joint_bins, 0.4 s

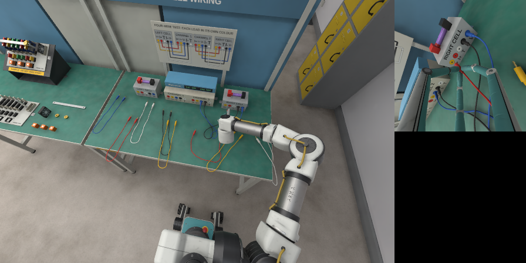R joints 111 21 -123 94 -143 57 103, 781 -61 74, 84 -1 -55, -55 0 -84, 6, tips 0 -9 199, 9 4 199, -9 4 199. Torso joints 279. Base. Camera 127 7 985, 47 10 -88, 20 -98 0

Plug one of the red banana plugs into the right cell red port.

118 122 126 105 127 114 123 5 128 128 128 128 128 128 128 128 128 128 128 128 128
